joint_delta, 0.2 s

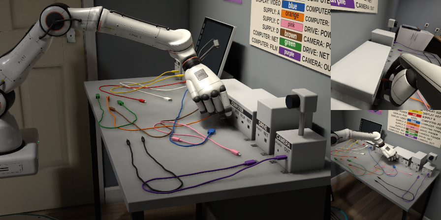R joints 11 35 73 -61 61 95, 807 -260 829, 41 -2 -91, -4 -100 1, 0, tips 22 54 153, 26 80 156, 9 65 89, -15 61 79, -31 60 72. Torso joints 290. Base. Camera 264 -1632 1327, 23 92 -31, 97 -24 -1

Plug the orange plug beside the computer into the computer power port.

R496513481500508490501t505519491i504481489m500500500r501500500l501500500 B500500500
